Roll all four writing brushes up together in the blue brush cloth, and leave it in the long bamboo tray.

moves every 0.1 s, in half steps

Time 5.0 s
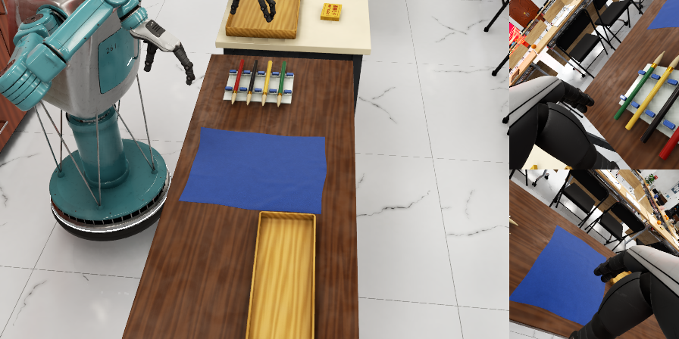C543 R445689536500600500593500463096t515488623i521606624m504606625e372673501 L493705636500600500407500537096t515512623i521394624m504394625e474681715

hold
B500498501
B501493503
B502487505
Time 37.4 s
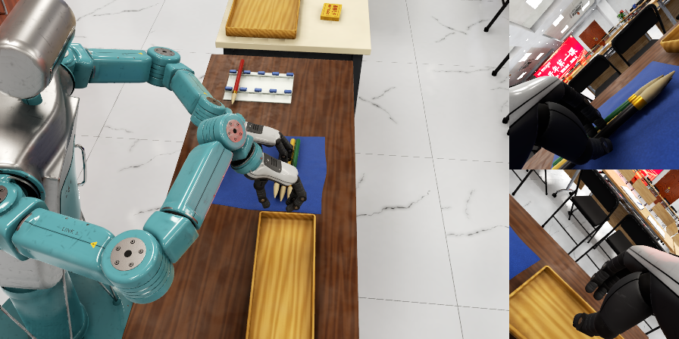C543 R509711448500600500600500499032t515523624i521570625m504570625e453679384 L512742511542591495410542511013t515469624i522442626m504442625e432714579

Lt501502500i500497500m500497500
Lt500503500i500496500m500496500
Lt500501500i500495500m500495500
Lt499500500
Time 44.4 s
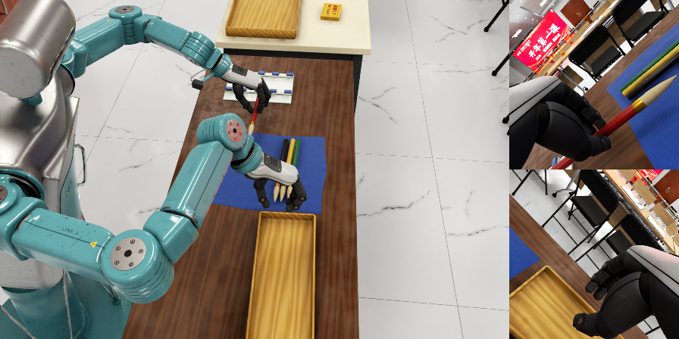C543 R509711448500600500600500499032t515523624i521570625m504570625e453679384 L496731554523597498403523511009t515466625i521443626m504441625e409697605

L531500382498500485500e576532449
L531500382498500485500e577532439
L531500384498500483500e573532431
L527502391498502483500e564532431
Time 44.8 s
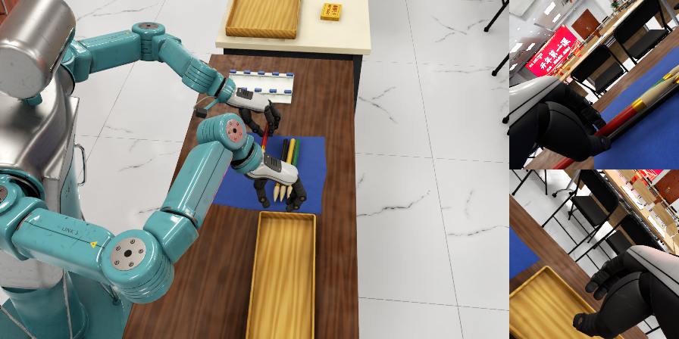C543 R509711448500600500600500499032t515523624i521570625m504570625e453679384 L504731527535594496407535511009t515466625i521443626m504441625e424704592

L524506405498502485500e551530434
L516516434e532524452
L509522465499500496500
L503518486
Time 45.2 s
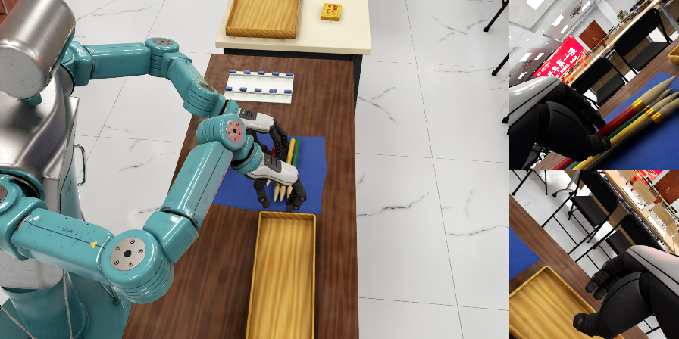C543 R509711448500600500600500499032t515523624i521570625m504570625e453679384 L508733512541591495410542511009t515466625i521443626m504441625e432709582

hold
hold
hold
hold
L500512500500496500500t503487496
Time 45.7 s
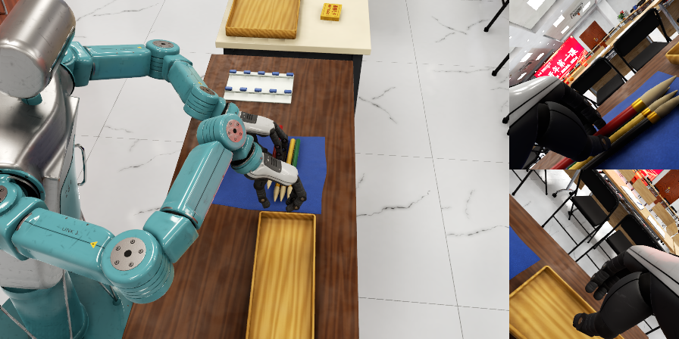C543 R509711448500600500600500499032t515523624i521570625m504570625e453679384 L508734511542591495410542511009t515466625i521443626m504441625e432709582

L500522500500494500500
L500528500500494500500
L500526500500494500500
L500524500
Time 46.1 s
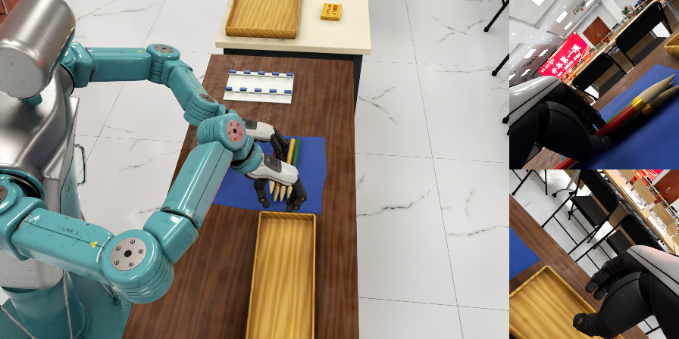C543 R509711448500600500600500499032t515523624i521570625m504570625e453679384 L508739511542591497410542507009t515466625i521443626m504442625e432713580

L500518500
L500510500
Lt501490497i500507498m501503499
Lt500497499i500502499m500501500
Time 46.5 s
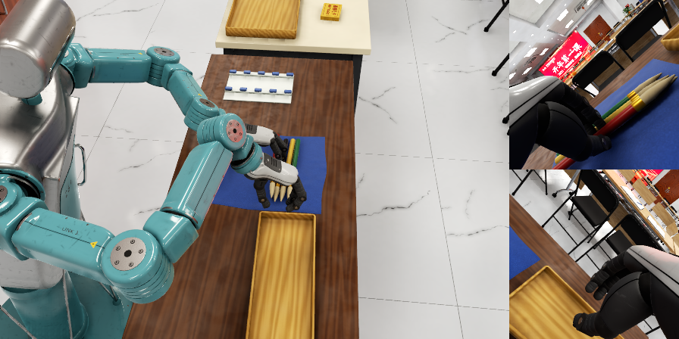C543 R509711448500600500600500499032t515523624i521570625m504570625e453679384 L508742511542591497409542507009t515466625i521443626m504442625e432714580

Lt500501500i500499500m500499500
Lt500501500
Lt500502500i500498500m500498500
Lt500502500i500498500m500497500
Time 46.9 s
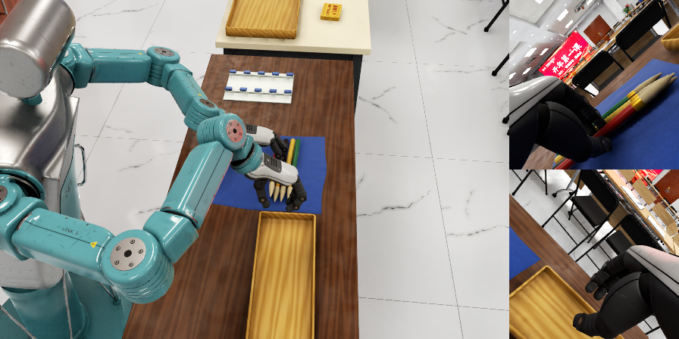C543 R509711448500600500600500499032t515523624i521570625m504570625e453679384 L508742511542591497409542507013t515468625i521441626m504440625e432714580

Lt500505500i500493500m500494500
Lt500503500i500494500m500496500
Li500496500
hold
